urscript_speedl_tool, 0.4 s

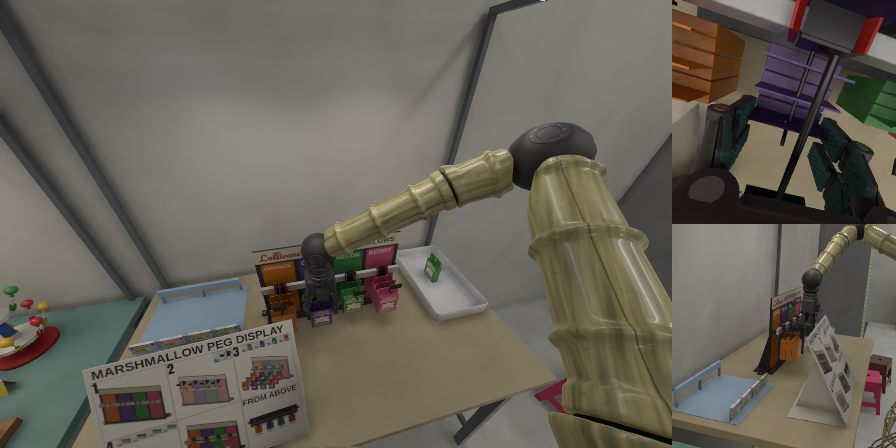R -46 595 437, 0 100 1, 97 0 23, 69. Base. Camera 761, 0 55 84, 100 0 0

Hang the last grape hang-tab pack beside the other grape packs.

speedl(in_tool([0.001, -0.001, 0.001, 0.00, 0.00, 0.00]), a=5)
rq_move(69)
set_base([0.000, 0.000, 0.000])
